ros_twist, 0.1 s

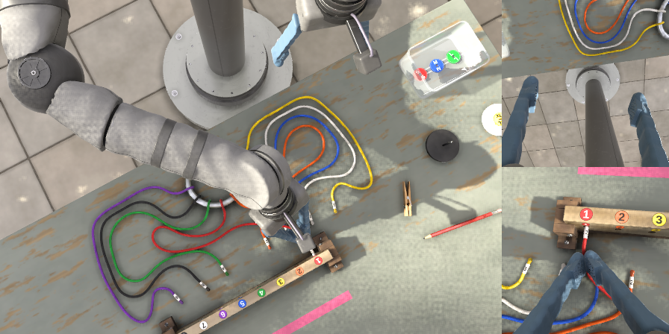R 684 87 29, 41 28 -87, 56 -83 0, 0. L 387 151 229, 0 0 -100, 3 -100 0, 124. Camera 647 -3 877, -13 2 -99, 16 99 0

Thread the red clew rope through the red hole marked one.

right_twist: {linear: {x: 0.000, y: 0.000, z: 0.000}, angular: {x: 0.00, y: 0.00, z: 0.00}}
right_gripper: {position: 0.000}
left_twist: {linear: {x: 0.000, y: 0.000, z: 0.000}, angular: {x: 0.00, y: 0.00, z: 0.00}}
left_gripper: {position: 0.124}
